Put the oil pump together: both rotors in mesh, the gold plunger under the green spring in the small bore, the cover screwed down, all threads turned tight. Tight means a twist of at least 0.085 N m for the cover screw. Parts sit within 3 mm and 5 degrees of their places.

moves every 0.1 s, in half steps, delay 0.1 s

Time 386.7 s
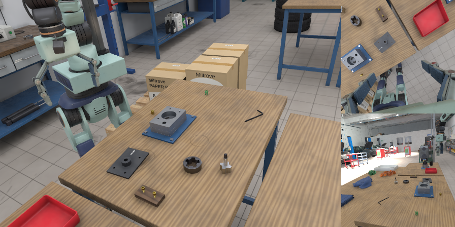C532 R416586425500600499424499435138e405482506

hold
B501498502
B504493508
B507487515
B511481523
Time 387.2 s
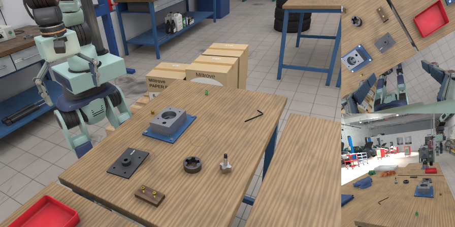C532 R417585424500600499425499433138e404482505

B514476529
B517471534
B518469537
B520467540
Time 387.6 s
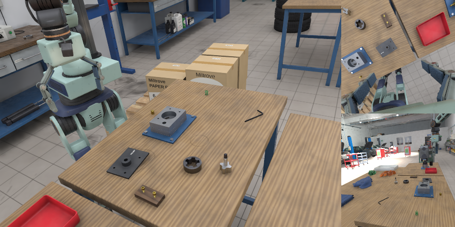C532 R425585413500600499433499426138e403482492

B520467540
B519468539
B518470537
B516473532
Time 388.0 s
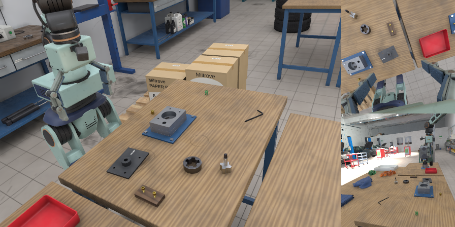C532 R434586404500600499441499419138e404482482

B513478527
B509484520
B506489514
hold
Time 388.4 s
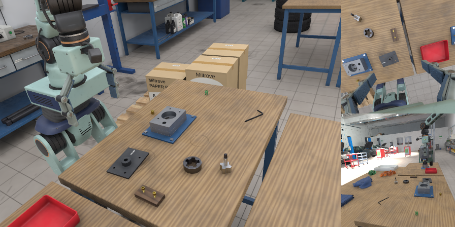C532 R441586398500600499448499415138e405482471

hold
hold
hold
hold
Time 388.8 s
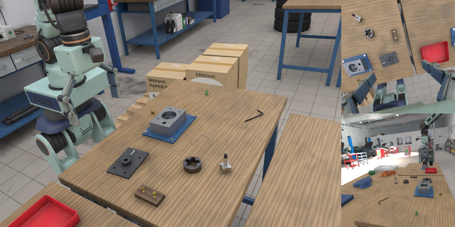C532 R441586398500600499448499415138e405482471

hold
hold
R514484502500500500460
R532470503500502500460
R563472506500502500460
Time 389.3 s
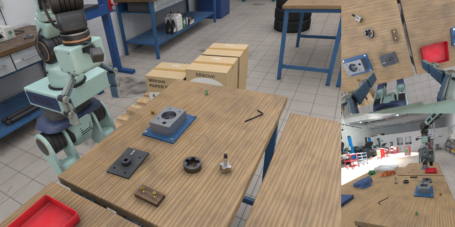C532 R443583398500600499448499415133e405482472

R589484509500502500460
R603496511500502500463
R607500510500502500500
R607500510500504500500
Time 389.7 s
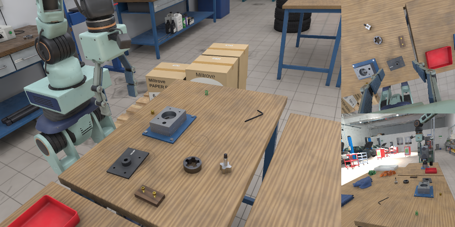C532 R459580400500600499447499416086e412484470

R607502510
R607506510501502498500
R603516511501504498500
R591540509
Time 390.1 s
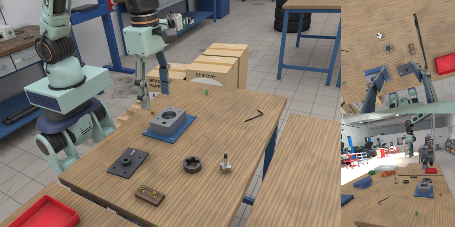C532 R483580402500600499445499417078e426491466

R573568506501502498500
R543590502501504498500
R518602501
R504604501499502498500
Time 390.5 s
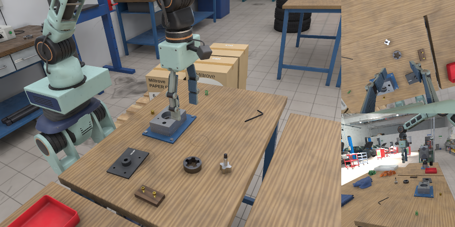C532 R499594404499600500442500418078e438501462

R500606500498502499500
R498604499500504500500
R500600500
R498578499
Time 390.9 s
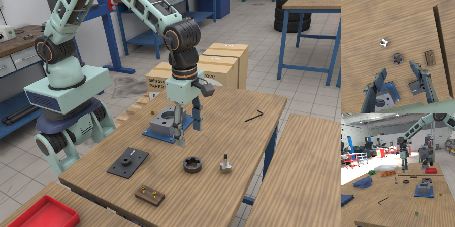C532 R500617404499600500441500419078e444508459

R498558499499502498500e518522497
R500536500
R499522502
R500508500500500500500
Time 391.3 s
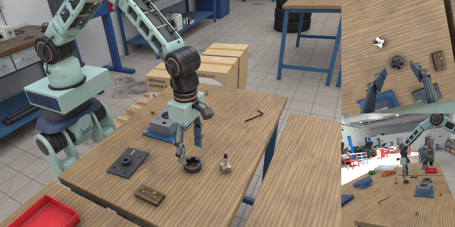C532 R500631404500600500440500420078e448514457

R500504500
hold
hold
hold
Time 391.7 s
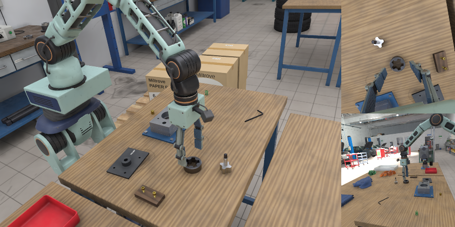C532 R500633404500600500440500420078e448515457

R500516500500500500496
R501532502
R503536503
R504526501
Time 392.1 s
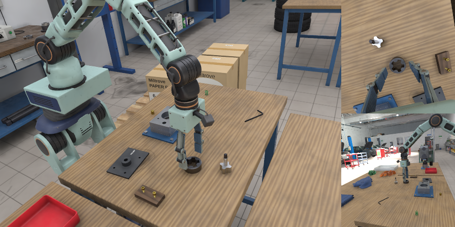C532 R500638404500600500440500420074e450517456

R500518500
R500512500
R500506500
hold
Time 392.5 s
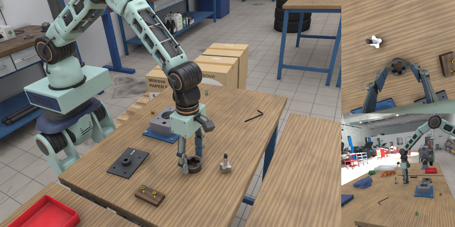C532 R500641404500600500440500420074e451519455

hold
R500500500500500500470
hold
hold
hold
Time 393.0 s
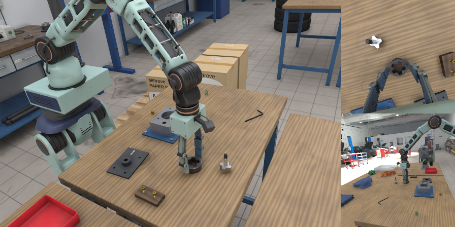C532 R500641404500600500440500420062e451519455

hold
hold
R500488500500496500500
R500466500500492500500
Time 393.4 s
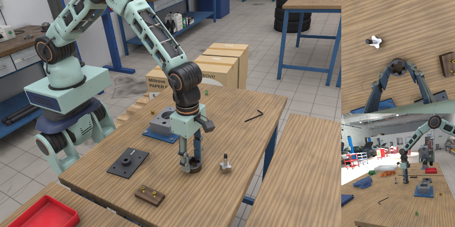C532 R500641404500600500440500420057e451519455

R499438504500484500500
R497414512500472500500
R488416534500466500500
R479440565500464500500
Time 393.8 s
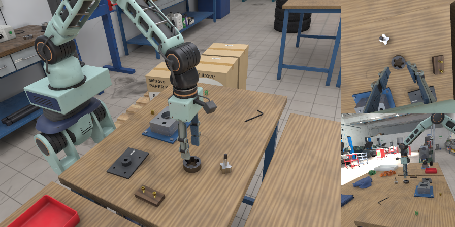C532 R500626406501600500454500411057e446512457

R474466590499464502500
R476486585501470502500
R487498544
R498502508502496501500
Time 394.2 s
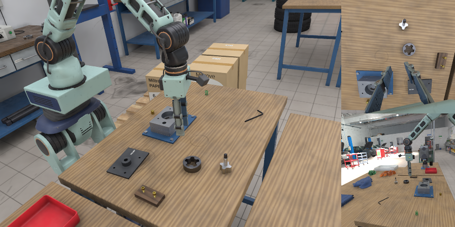C532 R495619423500600500476500403044e437499467

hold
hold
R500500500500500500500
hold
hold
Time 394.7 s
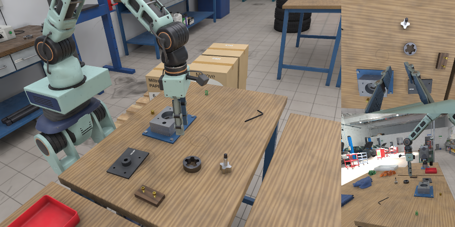C532 R495620423500600500477500403044e438499466

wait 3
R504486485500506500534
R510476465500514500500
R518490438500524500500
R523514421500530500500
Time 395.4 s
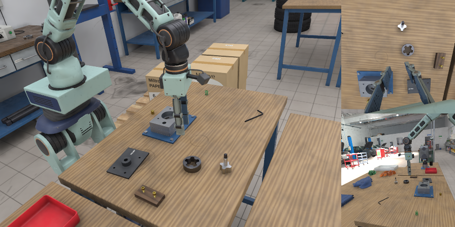C532 R496617419500600500472500404052e438500466

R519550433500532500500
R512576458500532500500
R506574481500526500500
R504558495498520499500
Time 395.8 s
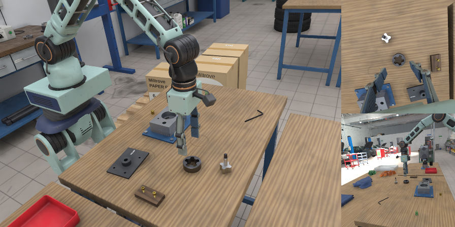C532 R500626406500600500450500413078e445511457

R500536500498512499500
R499520502500506500500
R500512500500504500500
R500506500
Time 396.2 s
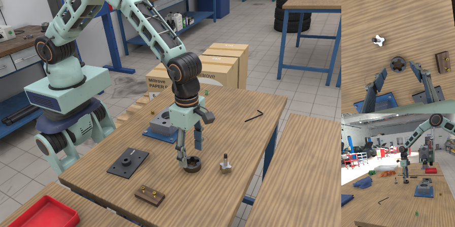C532 R500635405500600500441500419078e449516456

hold
hold
hold
R500512500500500500496
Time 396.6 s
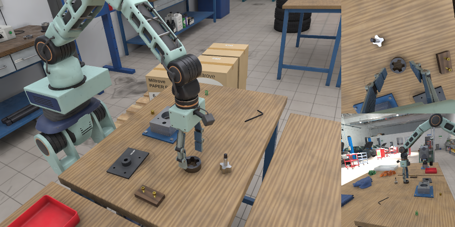C532 R500636405500600500440500420078e449516456

R500524500
R500522500
R500514500
R499508502
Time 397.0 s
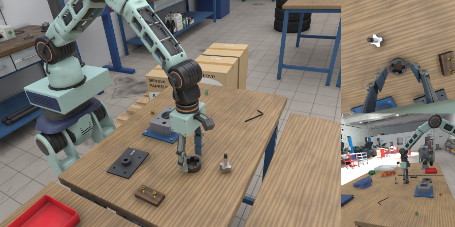C532 R500640405500600500440500420074e450518455

hold
R500500500
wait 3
R500500500500500500470
hold
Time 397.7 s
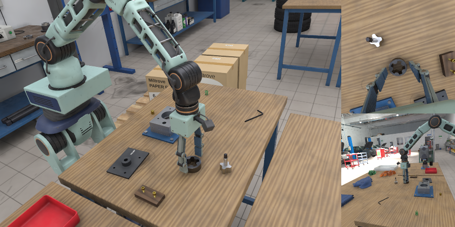C532 R500641405500600500440500420074e450518455

hold
hold
hold
hold
